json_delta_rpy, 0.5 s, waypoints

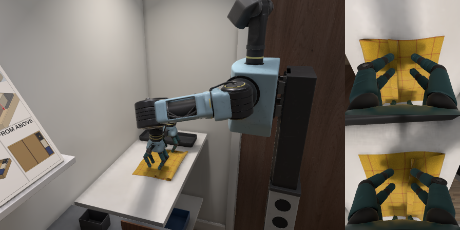R 460 -116 45, 5 0 -100, -100 -5 -5, 32, tips 18 -25 131, 19 24 131, -19 27 132, -19 -24 131. L 453 54 46, 5 0 -100, 100 4 5, 33, tips 19 25 131, 19 -24 131, -19 -24 131, -19 24 131. Base. Camera -37 970 702, 37 -85 -37, -92 -39 -3

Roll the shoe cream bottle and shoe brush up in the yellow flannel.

{"right": {"position": {"x": 97.9, "y": 4.5, "z": -12.7}, "rotation": {"roll": -0.4, "pitch": 2.5, "yaw": 0.0}, "grip": 0.30, "thumb": {"thumb_x": 0.0, "thumb_y": -0.6, "thumb_z": 0.0}, "index": {"index_x": 0.0, "index_y": 0.8, "index_z": 0.0}, "middle": {"middle_x": 0.0, "middle_y": -1.4, "middle_z": -0.8}, "ring": {"ring_x": 0.0, "ring_y": -0.9, "ring_z": 0.0}}, "left": {"position": {"x": 94.7, "y": 2.8, "z": -13.4}, "rotation": {"roll": 0.1, "pitch": 2.6, "yaw": 0.0}, "grip": 0.31, "thumb": {"thumb_x": 0.0, "thumb_y": 0.7, "thumb_z": 0.0}, "index": {"index_x": 0.0, "index_y": -0.9, "index_z": 0.0}, "middle": {"middle_x": 0.0, "middle_y": -1.7, "middle_z": 0.4}, "ring": {"ring_x": 0.0, "ring_y": 0.9, "ring_z": 0.0}}, "base": {"forward": 0.0, "left": -0.1, "turn_left": 0.0}}
